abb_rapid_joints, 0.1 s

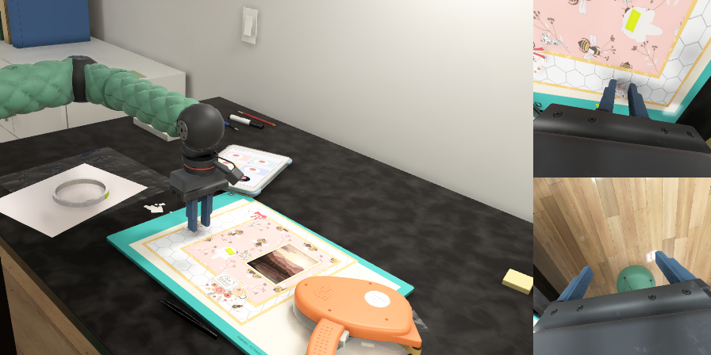R joints 97 25 -86 92 97 -96 67, 805 7 174, 0 0 -100, 0 -100 0, 110. L joints 103 115 -99 121 86 -94 4, 383 733 35, 0 0 -100, -3 -100 0, 22. Torso joints 459. Camera 1115 134 603, -61 66 -44, 71 70 8
T_ROB_R: MoveAbsJ [97.3,25.1,-86.3,91.6,96.6,-96.4,67.1], vmax, fine, tool0;
T_ROB_R: g_MoveTo 110.0;
T_ROB_L: MoveAbsJ [102.5,115.4,-99.0,121.5,86.3,-94.1,4.5], vmax, fine, tool0;
T_ROB_L: g_MoveTo 22.0;
Set_torso [459.0];

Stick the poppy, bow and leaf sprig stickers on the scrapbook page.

T_ROB_L: MoveAbsJ [102.2,115.3,-99.5,121.4,86.1,-93.5,4.0], vmax, fine, tool0;
